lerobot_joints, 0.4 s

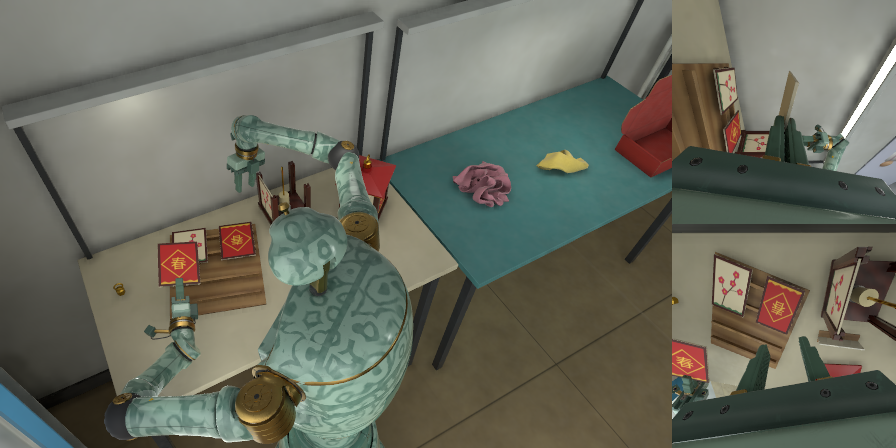R joints 86 65 -69 87 134 -119 -96, 492 -400 263, 6 17 -98, -35 -92 -18, 40. L joints 79 25 -120 96 -55 -55 -119, 512 -47 176, 60 -80 8, -18 -4 98, 3. Torso joints 389. Base. Camera -204 544 1445, 24 -60 -77, -91 -41 3
{"right_j1.pos": 86.3, "right_j2.pos": 64.6, "right_j3.pos": -69.3, "right_j4.pos": 87.5, "right_j5.pos": 133.6, "right_j6.pos": -118.5, "right_j7.pos": -95.9, "right_grip.pos": 36, "left_j1.pos": 79.2, "left_j2.pos": 24.5, "left_j3.pos": -120.1, "left_j4.pos": 96.5, "left_j5.pos": -55.3, "left_j6.pos": -54.7, "left_j7.pos": -119.3, "left_grip.pos": 3, "t1.pos": 388.6, "forward.pos": 0.0, "left.pos": 0.0, "turn_left.pos": 0.0}

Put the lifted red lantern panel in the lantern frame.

{"right_j1.pos": 84.0, "right_j2.pos": 57.5, "right_j3.pos": -62.3, "right_j4.pos": 91.1, "right_j5.pos": 139.2, "right_j6.pos": -111.7, "right_j7.pos": -107.1, "right_grip.pos": 36, "left_j1.pos": 77.3, "left_j2.pos": 24.3, "left_j3.pos": -122.6, "left_j4.pos": 83.6, "left_j5.pos": -84.5, "left_j6.pos": -72.8, "left_j7.pos": -92.5, "left_grip.pos": 0, "t1.pos": 388.1, "forward.pos": 0.0, "left.pos": 0.0, "turn_left.pos": 0.0}
